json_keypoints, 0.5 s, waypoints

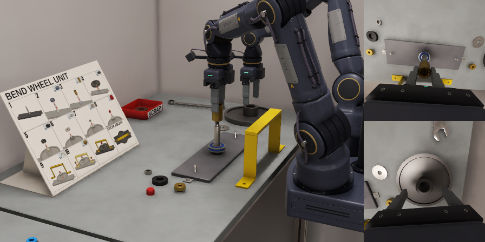R 436 -308 938, 0 0 -100, 0 -100 0, 90. L 399 81 1022, 0 1 -100, 0 -100 -1, 31. Base. Camera -227 1544 1527, 43 -84 -33, -89 -45 -1
{"right": {"points": [436.9, -308.5, 1058.4, 436.2, -253.4, 938.4, 436.4, -363.5, 938.4]}, "left": {"points": [399.0, 80.6, 1142.0, 399.2, 55.7, 1021.9, 399.0, 107.1, 1022.2]}, "base": [0.0, 0.0, 0.000]}

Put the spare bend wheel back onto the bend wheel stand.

{"right": {"points": [436.9, -309.3, 1023.6, 436.2, -254.3, 903.6, 436.4, -364.4, 903.6]}, "left": {"points": [398.9, 80.8, 1103.2, 399.2, 60.7, 983.1, 399.0, 102.5, 983.3]}, "base": [-0.1, 0.1, 0.000]}
